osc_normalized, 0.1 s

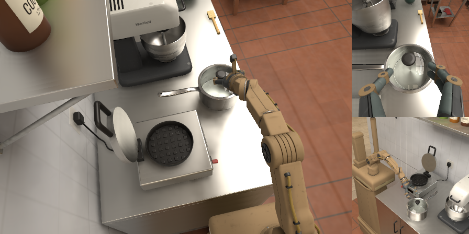R 622 -5 1082, 75 0 -66, 0 -100 0, 66, tips 0 -40 122, 10 39 123, -10 40 123. Camera 68 228 1853, 49 -2 -87, -20 -98 -9

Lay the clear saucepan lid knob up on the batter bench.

[0.019, 0.003, -0.019, 0.000, 0.000, 0.000, -0.11, 0.000, 0.000, 0.000, 0.000, 0.000, 0.000, 0.000, 0.000, 0.000]
